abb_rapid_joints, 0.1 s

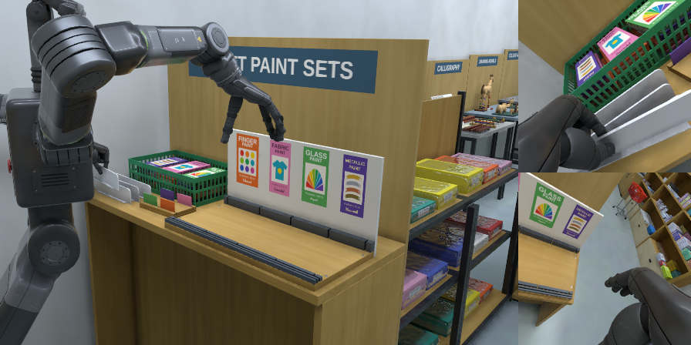R joints 3 122 19 119 105 -61 40, 382 -325 406, 0 0 -100, 100 0 0, 96, tips 15 -12 123, 21 106 124, 4 106 125, -13 107 122, -28 104 102. L joints 90 136 -111 115 77 -28 5, 170 615 112, 10 4 -99, -92 -38 -11, 0, tips 15 -41 124, 16 -54 126, 7 -45 63, -10 -43 56, -22 -42 51. Torso joints 381. Base. Camera -43 -1303 613, 40 88 -26, 91 -41 2
T_ROB_R: MoveAbsJ [2.9,121.9,18.7,119.2,105.4,-61.2,39.9], vmax, fine, tool0;
T_ROB_R: g_MoveTo 96.0;
T_ROB_R: Set_thumb [14.9,-12.0,123.1];
T_ROB_R: Set_index [21.1,105.6,124.2];
T_ROB_R: Set_middle [3.9,106.3,125.3];
T_ROB_R: Set_ring [-12.6,106.7,121.6];
T_ROB_R: Set_little [-28.2,104.3,102.2];
T_ROB_L: MoveAbsJ [90.3,135.8,-110.7,114.5,77.0,-28.3,5.4], vmax, fine, tool0;
T_ROB_L: g_MoveTo 0.0;
T_ROB_L: Set_thumb [14.6,-41.2,124.4];
T_ROB_L: Set_index [16.3,-53.9,125.6];
T_ROB_L: Set_middle [6.5,-45.1,63.1];
T_ROB_L: Set_ring [-10.1,-43.1,55.5];
T_ROB_L: Set_little [-21.9,-41.6,50.6];
Set_torso [381.1];
Set_base [0.0,0.0,0.0];

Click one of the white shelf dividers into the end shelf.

T_ROB_R: MoveAbsJ [3.3,122.3,18.5,118.9,106.1,-61.1,39.5], vmax, fine, tool0;
T_ROB_L: MoveAbsJ [86.2,138.8,-99.6,116.7,90.2,-35.6,-4.7], vmax, fine, tool0;
T_ROB_L: Set_thumb [17.9,-63.9,114.3];
T_ROB_L: Set_index [20.2,-31.7,115.1];
T_ROB_L: Set_middle [6.5,-44.6,63.2];
T_ROB_L: Set_ring [-10.4,-42.5,55.7];
T_ROB_L: Set_little [-21.4,-41.6,50.6];
Set_torso [378.0];
Set_base [-0.1,0.0,0.0];
